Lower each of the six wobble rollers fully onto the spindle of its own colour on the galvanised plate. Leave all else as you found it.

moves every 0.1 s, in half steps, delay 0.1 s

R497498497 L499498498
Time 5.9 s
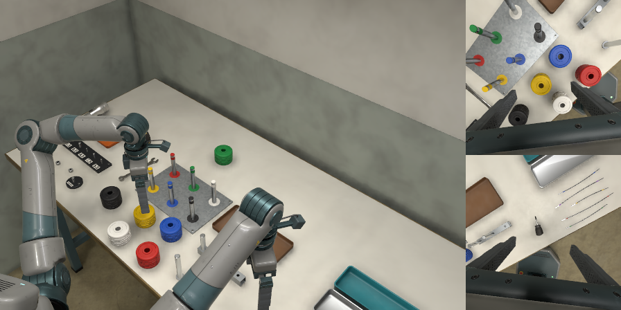C541 R519737407500600500517500401128e464710356 L434762505500600500517500401128e354718521

hold
R497496497
R497494497e501498504
R497492497e502494501
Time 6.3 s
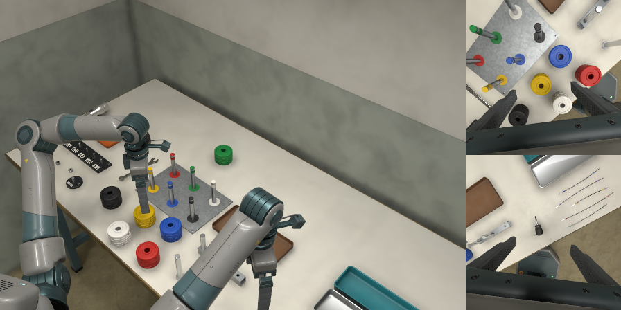C541 R519736407500600500517500401128e464710357 L434762505500600500517500401128e354717521

R497488497e502490501
R497484497e501490504
R497482497e502488506 Le500494508
R497480497e502484506 L497500497e500492508
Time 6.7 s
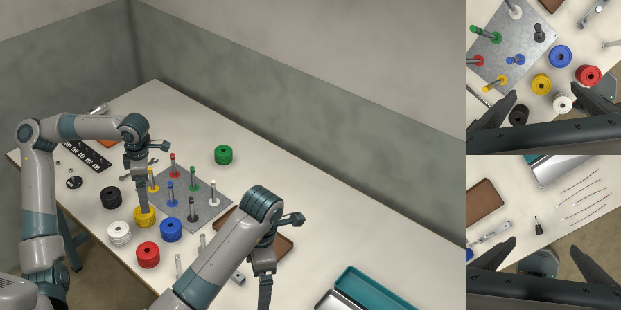C541 R519734407500600500517500401128e464707356 L434762505500600500517500401128e354716522

R497476497e502482506 Le501490510
R499474496e502478506 Le501490510
R497470497e502476506 Le501488512
R498468499e502474506 Le501488512
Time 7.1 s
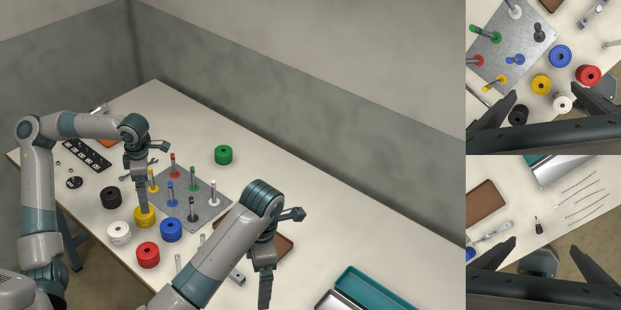C541 R519730407500600500517500401128e464703356 L434763505500600500517500401128e353714524

R498466499e502470506 Le502486514
R497464497e502468506 Le502486514
R497462497e502466506 L499498498e502484514
R497458497e502464506 Le503484516
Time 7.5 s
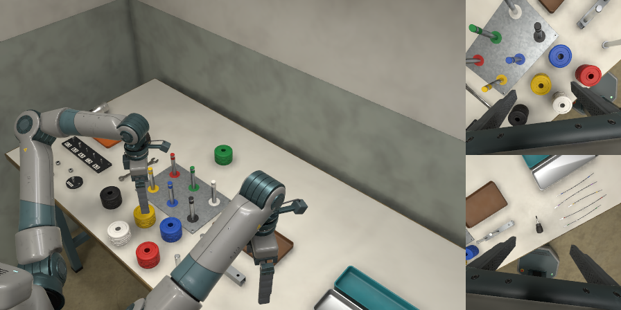C541 R519723407500600500517500401128e464697356 L434763505500600500517500401128e353712526

R497456497e502462506 Le503482516
R497454497e502460506 Le503482516
R497452497e502458506 Le504482515
R499450496e502456506 Le505482517
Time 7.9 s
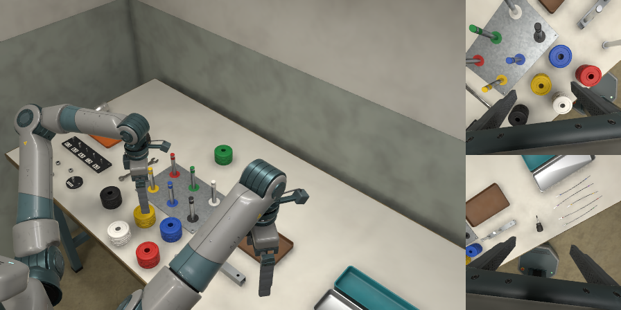C541 R519715407500600500517500401128e464689356 L434763505500600500517500401128e354708529

R499450496e502454506 Le505482517
R497448497e502454506 Le505482517
R497446497e500454508 Le505482517
R497444497e500454508 Le505482517
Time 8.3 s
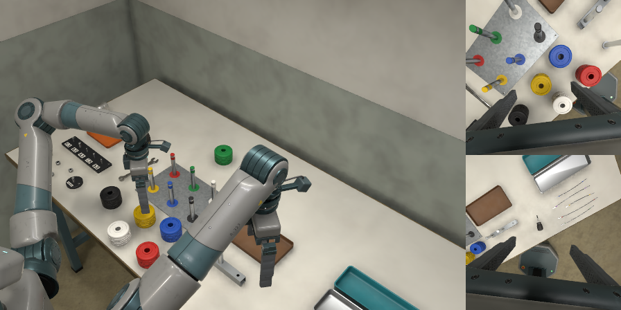C541 R519706407500600500517500401128e464680356 L434763505500600500517500401128e354705532

R497444497e501452510 Le504480515
R497444497e501454510 Le504482515
R497442497e500456515 Le506482515
R497442497e498456515 Le506484515
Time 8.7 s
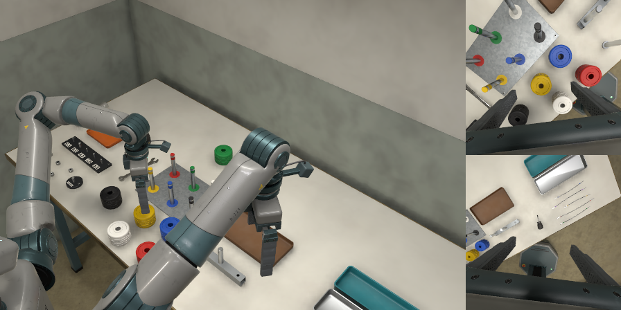C541 R519696407500600500517500401128e464671357 L434763505500600500517500401128e355701535

R497440497e496454516 Le506482515
R496440495e498450513 Le506484515
R496440495e497450511 Le506482513
R497440497e498450509 Le506484513
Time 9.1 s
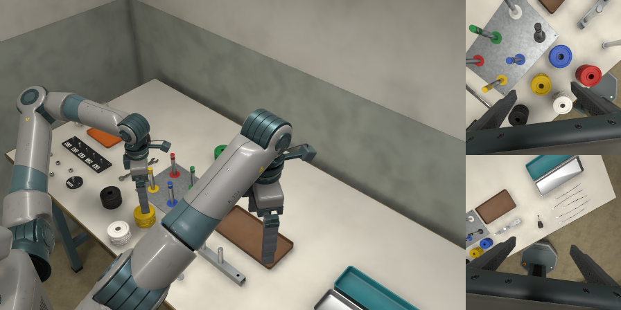C541 R519686407500600500517500401128e463661358 L434763505500600500517500401128e356698537

R495444497e502452508 Le506482513
R497444497e502450506 Le508484512
R497444497e502450506 Le507482510
R497442497e502450508 Le507482510
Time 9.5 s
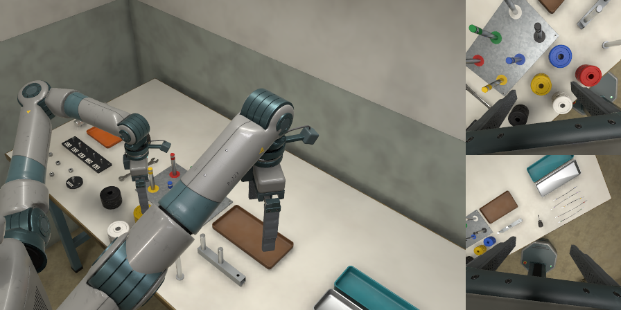C541 R519676407500600500517500401128e463651358 L434763505500600500517500401128e356695539

R497442497e502450506 Le505480509
R496444495e502450506 Le507480508
R496446495e503452503 Le506476507
R496446495e503452503 Le506474507
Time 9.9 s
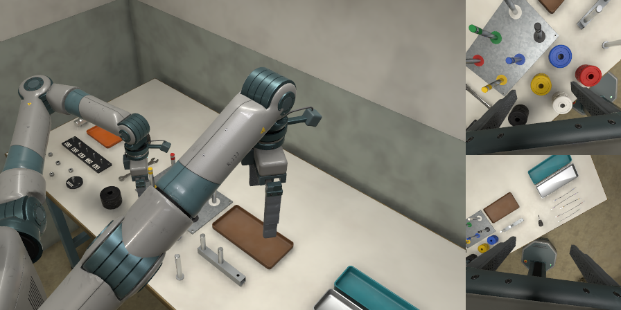C541 R519666407500600500517500401128e463641358 L434763505500600500517500401128e357691541

R497448497e505452503 Le506472507
R497448497e506452500 Le506472507
R497452497e505448496 Le507472504
R494452495e505448494 Le507474504
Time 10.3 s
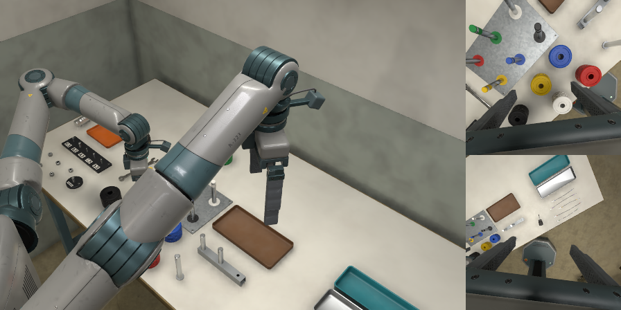C541 R519657407500600500517500401128e464631357 L434763505500600500517500401128e358685541

R496454495e502454499 Le507478504
R496456495e501462504 Le506482505
R496458495e500466508 Le505484503
R495460497e500468508 Le505486503
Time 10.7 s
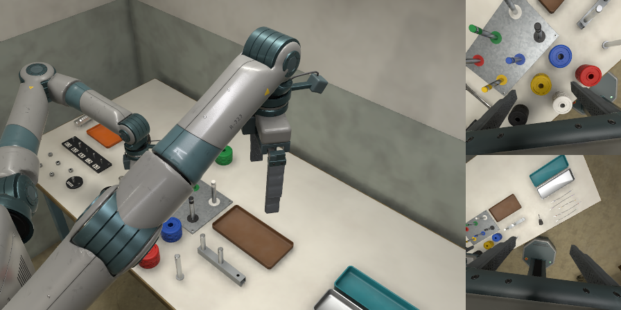C541 R519649407500600500517500401128e464622356 L434763505500600500517500401128e359681542

R495462497e500470508 Le505488503
R495466497e503474510 Le505490503
R496470495e502478508 Le505492503
R496472495e501480510 Le505494503
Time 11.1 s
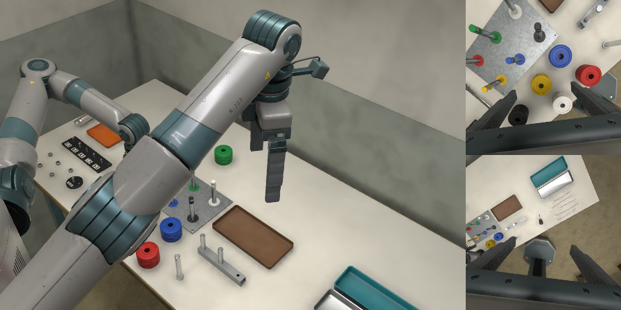C541 R519643407500600500517500401128e464616356 L434763505500600500517500401128e360678543

R496474495e501482510 Le502496501
R496476495e501484510 Le502498501
R494478495e501486510 L498496499
R496482495e501490510
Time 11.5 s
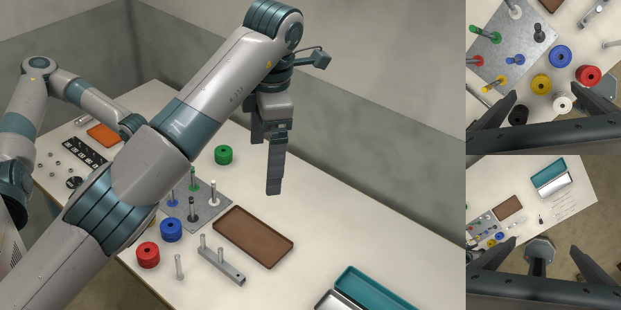C541 R519639407500600500517500401128e464612356 L434763505500600500517500401128e360676543

R496484495e501494510
R496488495e503496510
R494492495e503500510
R494494495e501502510
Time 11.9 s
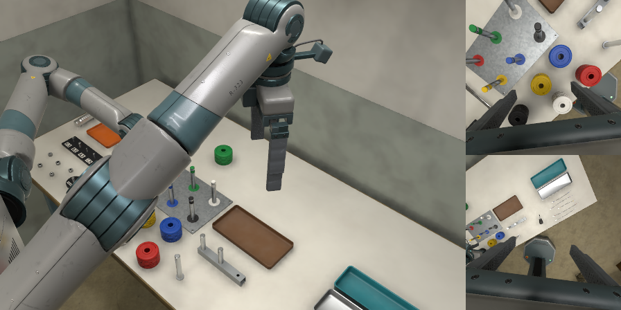C541 R519637407500600500517500401128e464610355 L434763505500600500517500401128e361676543

hold
hold
hold
R497500497 L479496483500490506464
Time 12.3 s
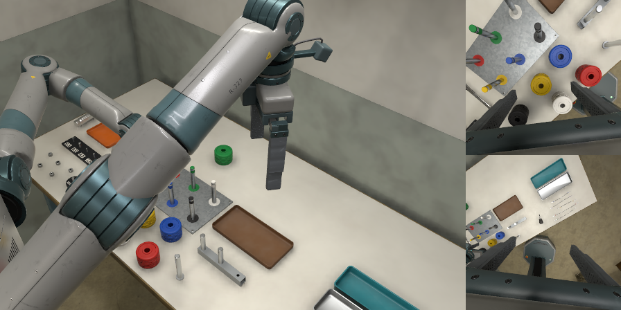C541 R519637407500600500517500401128e464610356 L434763505500600500517500401128e361676543

L459496468499478511500
L441496455496470516500
L436496452495466518500
L436498450493464519500
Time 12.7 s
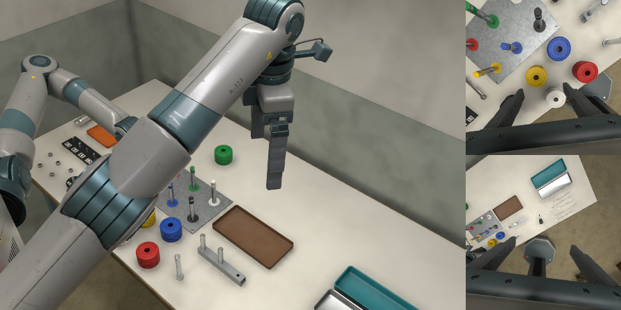C541 R519637407500600500517500401128e464610356 L426762499492600497532500405092e360675543

L437504449493464519500
L440516451491464519500
L445530454490464517500
L456546463489464518500
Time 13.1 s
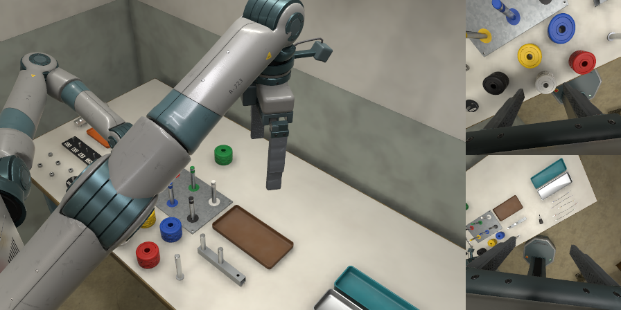C541 R519637407500600500517500401128e464610356 L416765490483598490552500415092e360674543

L467556472488466516500
L480558483491474513500
L491552490494482508500
L496534495
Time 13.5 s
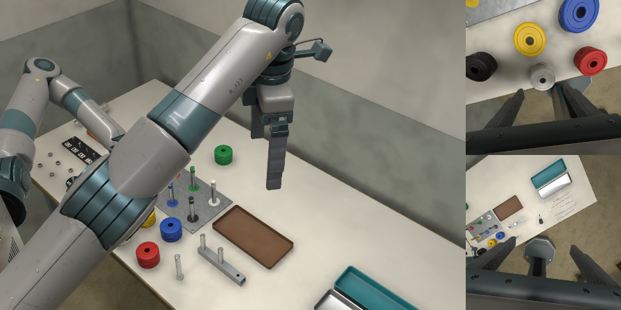C541 R519637407500600500517500401128e464610356 L412775487477595480566501425092e361680543

L497516497
hold
hold
hold
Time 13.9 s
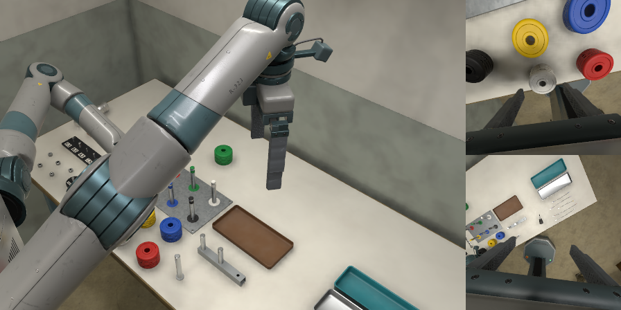C541 R519637407500600500517500401128e464610356 L411778486477595480567501426092e361682543

hold
hold
L499496498
L499494496
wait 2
